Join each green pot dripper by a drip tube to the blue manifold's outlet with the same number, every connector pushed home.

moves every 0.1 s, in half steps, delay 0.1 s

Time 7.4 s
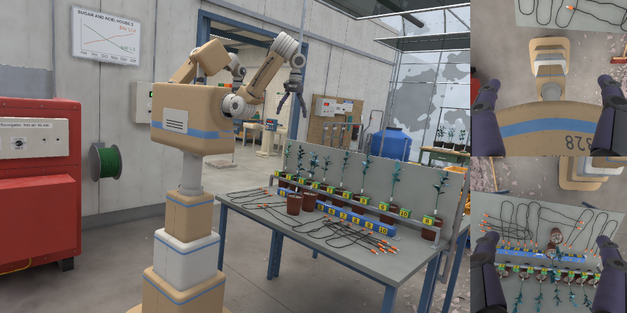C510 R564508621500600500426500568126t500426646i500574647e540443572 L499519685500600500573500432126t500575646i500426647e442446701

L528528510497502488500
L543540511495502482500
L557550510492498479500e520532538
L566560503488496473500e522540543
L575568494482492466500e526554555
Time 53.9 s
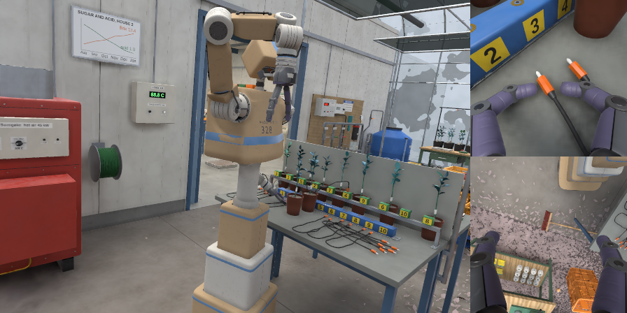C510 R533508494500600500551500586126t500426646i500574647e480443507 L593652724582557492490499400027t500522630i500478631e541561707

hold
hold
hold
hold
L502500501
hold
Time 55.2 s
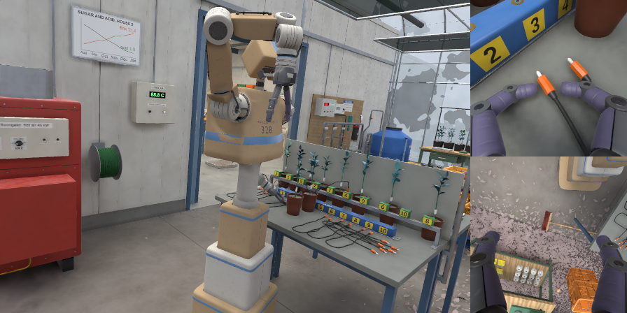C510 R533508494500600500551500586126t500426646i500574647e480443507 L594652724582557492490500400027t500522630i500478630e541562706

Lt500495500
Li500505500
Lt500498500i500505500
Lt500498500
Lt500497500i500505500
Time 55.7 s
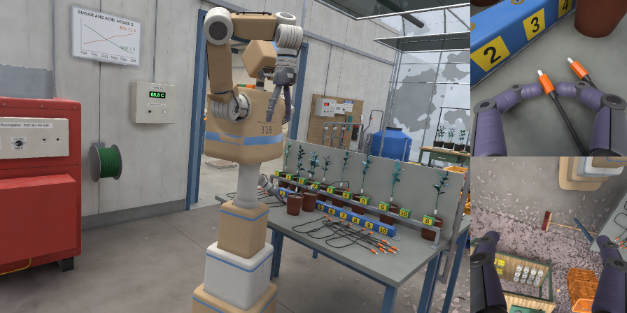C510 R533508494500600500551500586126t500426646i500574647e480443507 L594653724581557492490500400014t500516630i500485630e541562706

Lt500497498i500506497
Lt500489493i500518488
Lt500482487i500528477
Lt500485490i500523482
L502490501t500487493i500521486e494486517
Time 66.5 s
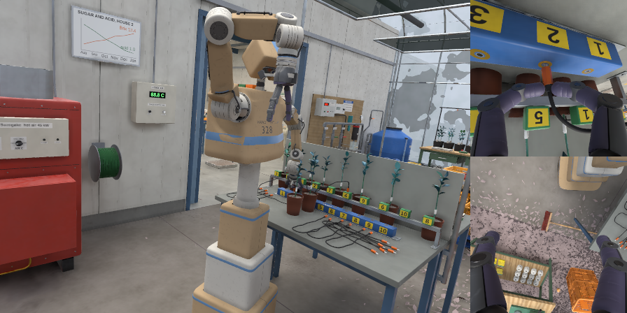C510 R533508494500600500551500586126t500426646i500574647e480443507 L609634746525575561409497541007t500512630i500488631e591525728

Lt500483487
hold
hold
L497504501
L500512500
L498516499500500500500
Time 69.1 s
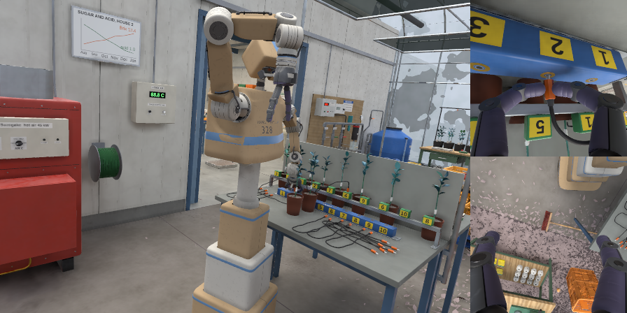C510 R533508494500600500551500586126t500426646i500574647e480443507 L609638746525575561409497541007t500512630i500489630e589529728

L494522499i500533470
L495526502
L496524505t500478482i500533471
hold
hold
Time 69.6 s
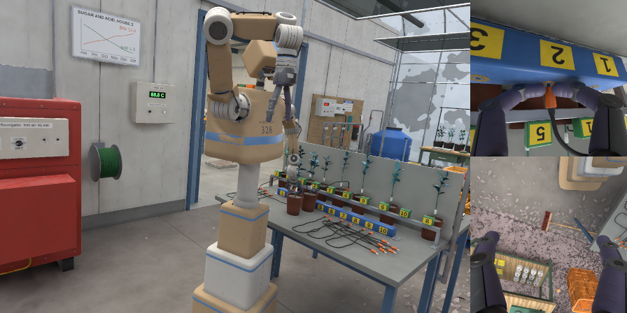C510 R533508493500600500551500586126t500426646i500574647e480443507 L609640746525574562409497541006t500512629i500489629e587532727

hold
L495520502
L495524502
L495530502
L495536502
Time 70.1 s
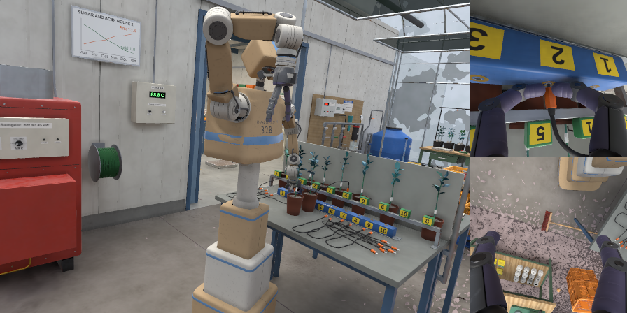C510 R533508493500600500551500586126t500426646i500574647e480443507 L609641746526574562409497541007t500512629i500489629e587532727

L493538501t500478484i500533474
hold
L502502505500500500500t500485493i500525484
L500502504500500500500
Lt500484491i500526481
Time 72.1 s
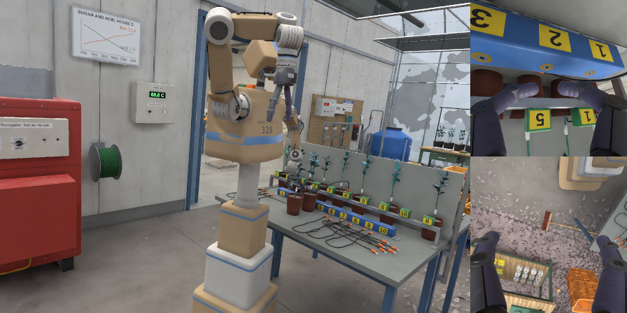C510 R533508494500600500551500586126t500426646i500574647e480443507 L609634746525575561409497541021t500519631i500481631e590526729

L498496499
hold
Lt500502500i500498500
L497498507497506503500t500506500i500495500
L494496519491516505500t500505500i500495500
L489494534483528508500
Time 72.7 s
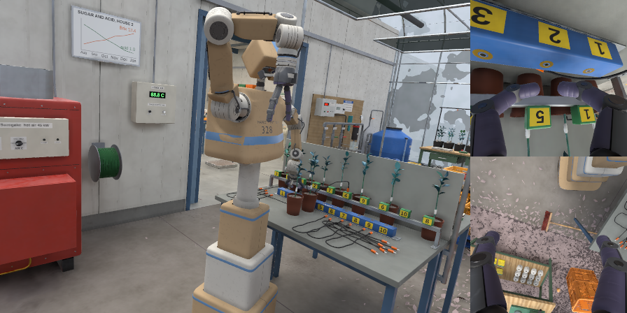C510 R533508494500600500551500586126t500426646i500574647e480443507 L609633746525576560410496543023t500520630i500481631e591524729

L487492543477538512500
L490492546476544514500
L491494549477548516500
L491500549479546517500
L490506548480546520500
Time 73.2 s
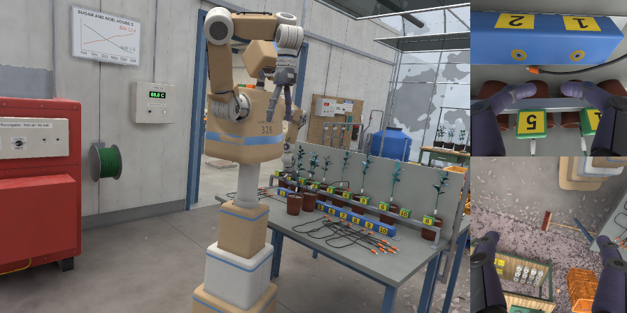C510 R533508494500600500551500586126t500426646i500574647e480443507 L607633757532588535430497571029t500523630i500477631e595515729

L490506542482540520500
L492504532486532516500
L493502521493520510500
hold
L496498498499502502500
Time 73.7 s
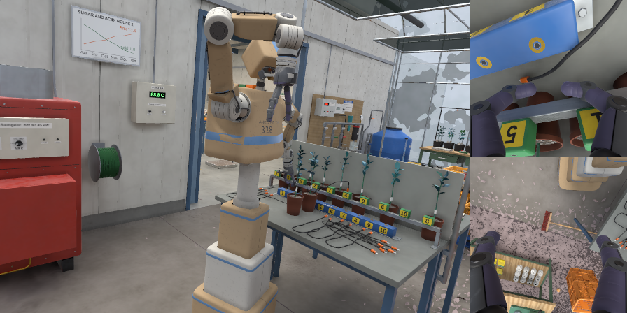C510 R533508494500600500551500586126t500426646i500574647e480443507 L605635767525596512458500591029t500523630i500477631e589519731

hold
hold
L498500499
L500512500
L499524502
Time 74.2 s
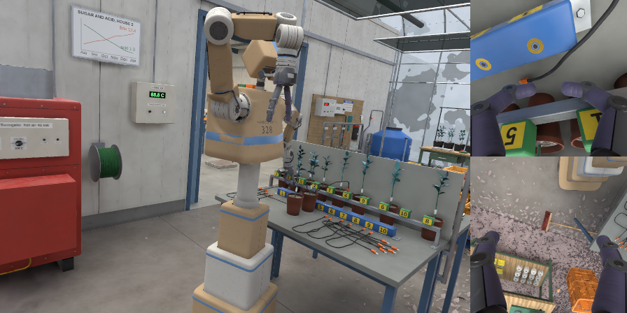C510 R533508494500600500551500586126t500426646i500574647e480443507 L605635766525596511459500591029t500523630i500477631e589519731

L502530501
L500530500
L499524502
L499516502
L498506499
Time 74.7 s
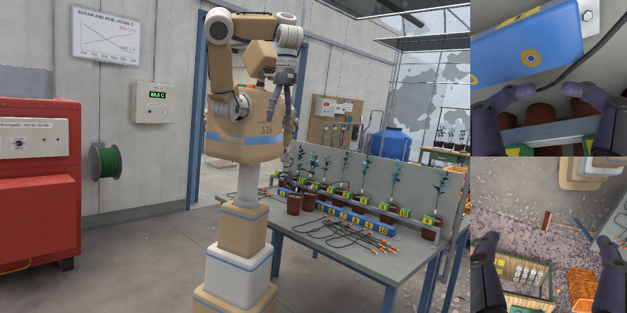C510 R533508494500600500551500586126t500426646i500574647e480443507 L606643767525596511458500591029t500523630i500477631e584527731

hold
hold
hold
Lt500493500i500505500
hold
Li500505500
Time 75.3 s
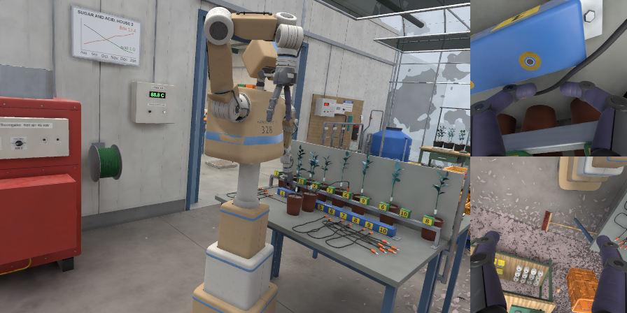C510 R533508494500600500551500586126t500426646i500574647e480443507 L606645767524596511458500591024t500520630i500479631e583528730

Li500505500
Lt500499500i500505500
Lt500498500i500505500
Lt500497500i500505500
L498498499t500497500i500505500
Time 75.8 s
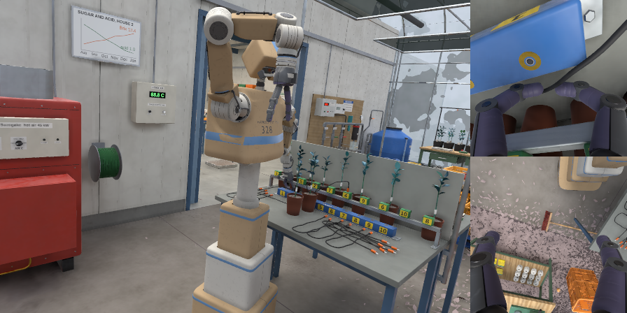C510 R533508494500600500551500586126t500426646i500574647e480443507 L606645767524596511458500591012t500515630i500486631e583528730

Lt500496500i500505500
Lt500496500i500505500
Lt500496500i500506499
Lt500496500i500506499
Lt500496500i500506499
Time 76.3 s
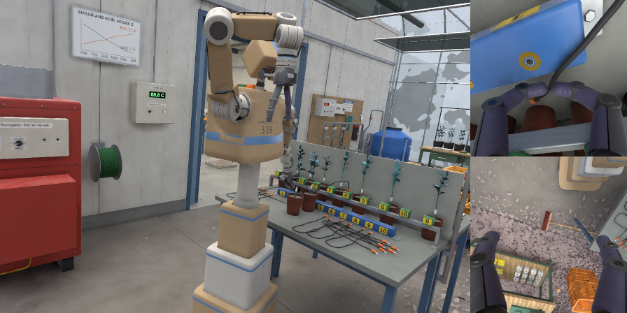C510 R533508494500600500551500586126t500426646i500574647e480443507 L606645767525596511458500591003t500511630i500492632e583529730

Lt500500499i500507499
Lt500495496i500509494
Lt500490493i500517488
Lt500485490i500521483
Lt500486491
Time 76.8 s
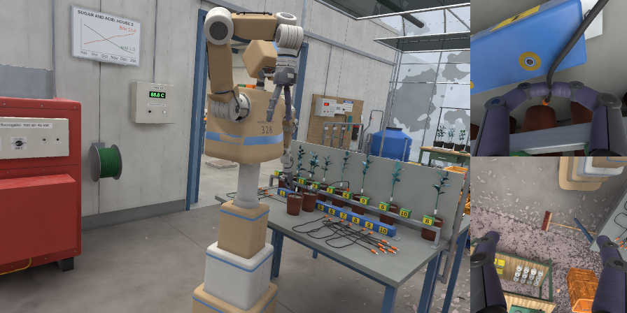C510 R533508494500600500551500586126t500426646i500574647e480443507 L606645767524596511458500591000t500510630i500494631e583529730

Li500520485
Lt500487492
hold
hold
hold
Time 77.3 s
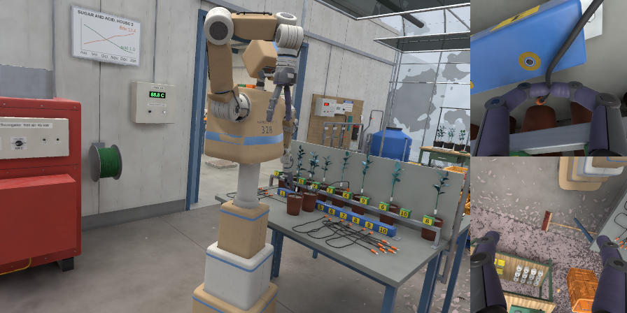C510 R533508494500600500551500586126t500426646i500574647e480443507 L606645767524596511458500591000t500509629i500494631e583529730

hold
hold
hold
hold
hold
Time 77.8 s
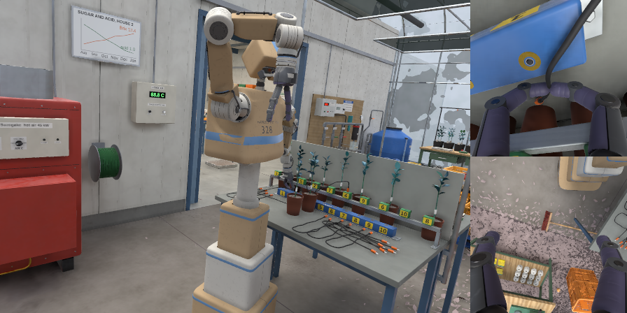C510 R533508494500600500551500586126t500426646i500574647e480443507 L606645767524596511458500591000t500509630i500494631e583529730

hold
hold
hold
hold
hold
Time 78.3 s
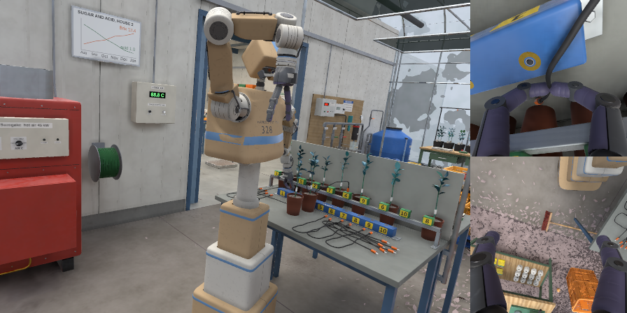C510 R533508494500600500551500586126t500426646i500574647e480443507 L606645767524596511458500591000t500509630i500494631e583529730

L492482499500504500500
L485466495500512500500
L476456489500524500500
L469450482500534500500
L466448478500536500500
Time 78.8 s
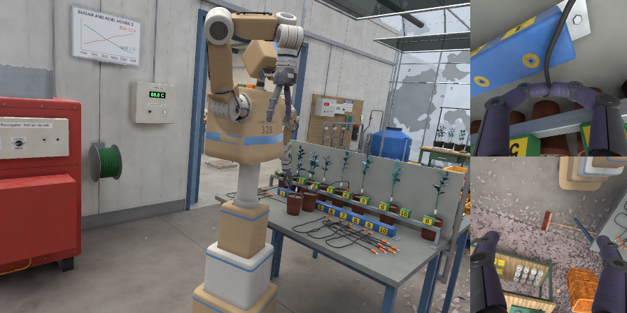C510 R533508494500600500551500586126t500426646i500574647e480443507 L602638765525596508470499596000t500509630i500494631e585523731

L464450477499534502500
L464458473498526504500
L461464465498518505500
L458472461498510505500
L457478459498504505500
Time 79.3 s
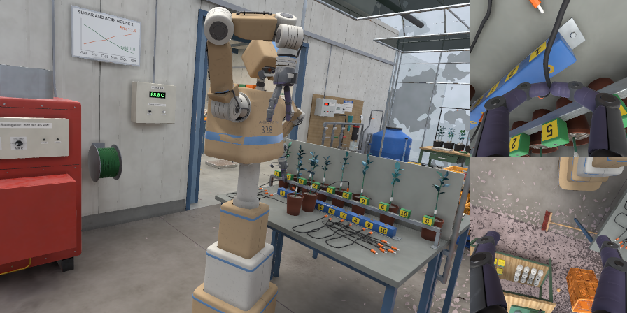C510 R533508494500600500551500586126t500426646i500574647e480443507 L592627757523597502495499600000t500509630i500494631e592514731

L458486457499500506500
L457494454499496506500
L457500454498494504500
L455506454498492504500
L457510454498490504500
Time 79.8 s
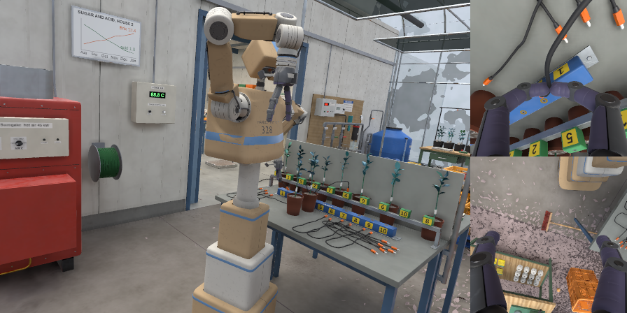C510 R533508494500600500551500586126t500426646i500574647e480443507 L581625746519598502492500600000t500509630i500494631e595511730

L459514455499490502500
L459516455499490502500e483518503
L460518453498488504500e483524503
L461520454498488504500e483524503
L462518457500488504500
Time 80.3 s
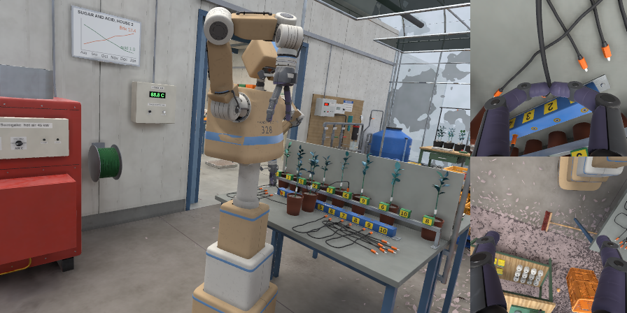C510 R533508494500600500551500586126t500426646i500574647e480443507 L570630733516599503482500598000t500509630i500494631e590515731

L469516462498490504500
L476512470499492502500
L486504483
hold
L498498499
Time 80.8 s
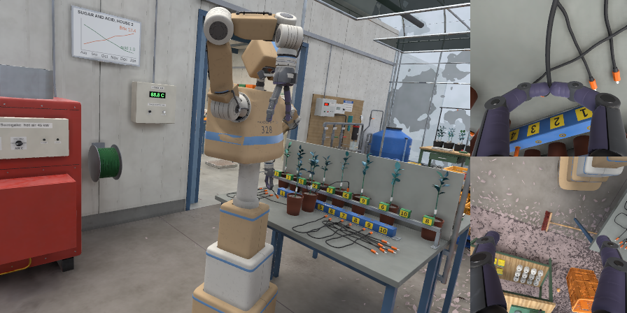C510 R533508494500600500551500586126t500426646i500574647e480443507 L564634726513599504475500597000t500509630i500494631e586520732

hold
L498498499
hold
hold
L487502490500502500500
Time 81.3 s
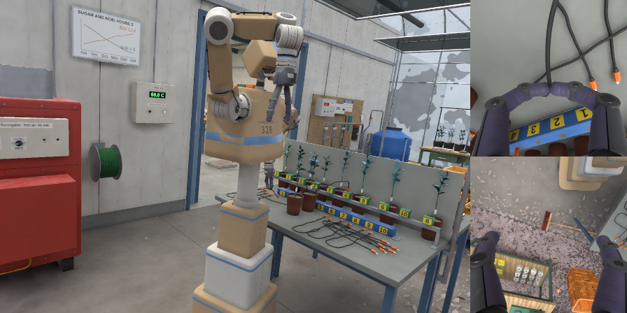C510 R533508494500600500551500586126t500426646i500574647e480443507 L564634726513599504475500597000t500509630i500494631e586520732

L475506478500506500500
L466510467500510500500
L464514464500514500500
L464518462499514502500
L468522464500514504500
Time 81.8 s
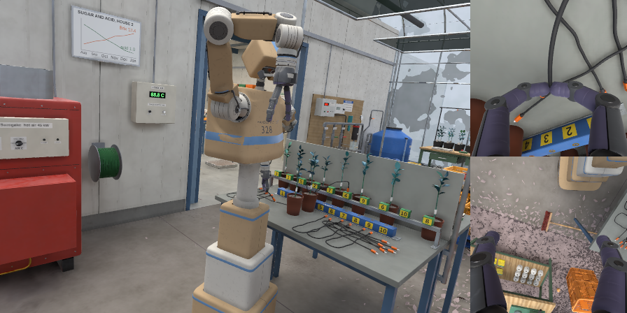C510 R533508494500600500551500586126t500426646i500574647e480443507 L557637719513599502483500599000t500509630i500494631e581525732

L470528465500514504500
L475532469498514504500
L478540475500512504500
L486544483500508504500
L492536490
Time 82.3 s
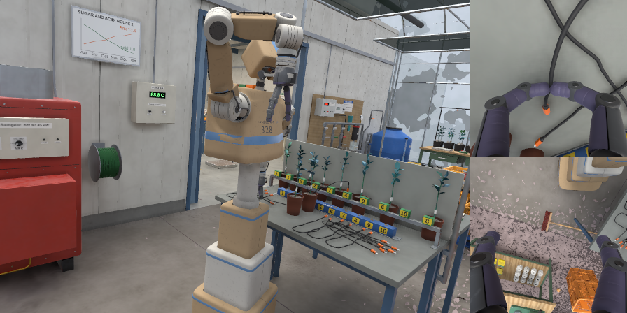C510 R533508494500600500551500586126t500426646i500574647e480443507 L550647710510600501495500600000t500509630i500494631e573534731

L496522494499502502500
L499510497
hold
hold
hold
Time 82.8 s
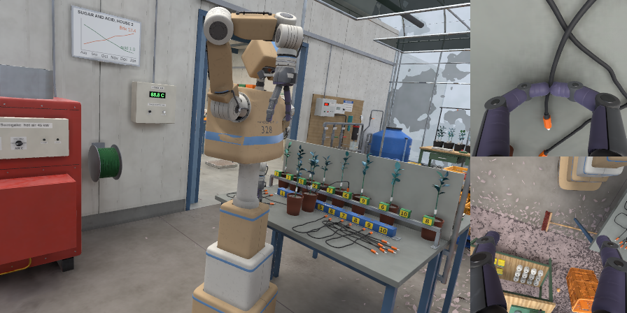C510 R533508494500600500551500586126t500426646i500574647e480443507 L549652709508600500497500600000t500509630i500494631e571538729

Lt500493494i500513490
Lt500503498i500498497
Lt500510500i500487499
Lt500512501i500484500
Lt500510501i500486501
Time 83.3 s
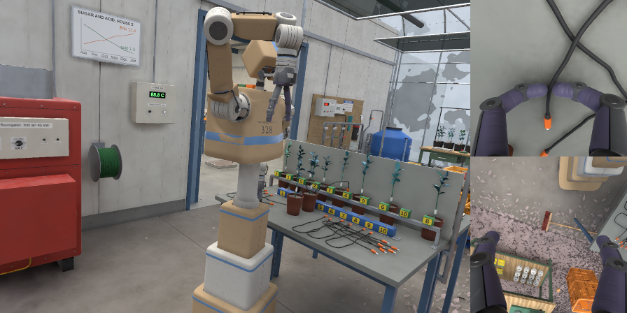C510 R533508494500600500551500586126t500426646i500574647e480443507 L549652709508600500497500600010t500515629i500488629e572538729

Lt500504501i500494501
Lt500500501
Lt500499500i500501500
Li500501500
hold
L498494499
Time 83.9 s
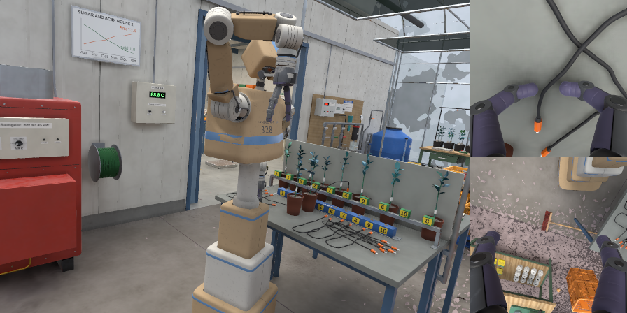C510 R533508494500600500551500586126t500426646i500574647e480443507 L549652709508600500497500600025t500521630i500480630e572538729

L498490499
L500480500
L500470500
L500458500
L500450500500496500500
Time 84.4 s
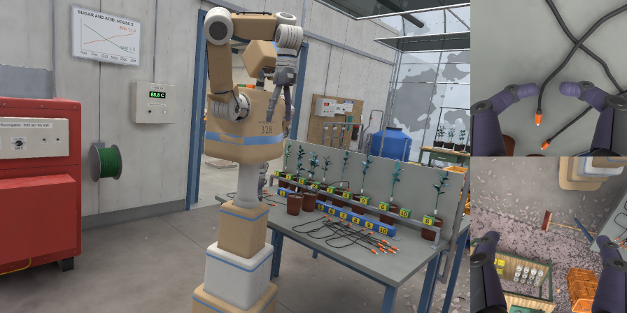C510 R533508494500600500551500586126t500426646i500574647e480443507 L550647709508600500497500600025t500521630i500480630e573535730

L506448505499480506500
L512454512499462513500
L518484513495446515500
L522514514494438517500
L525524513492436518500
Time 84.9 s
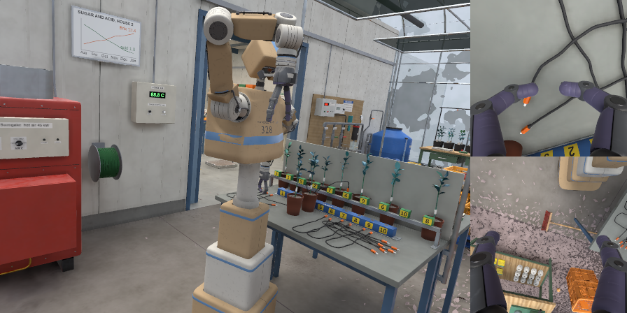C510 R533508494500600500551500586126t500426646i500574647e480443507 L552638711499600499466500594025t500521630i500480630e582525732

L525518509490434517500
L527512503488434517500
L529510500485436515500
L533510499483436514500
L536510498481436513500
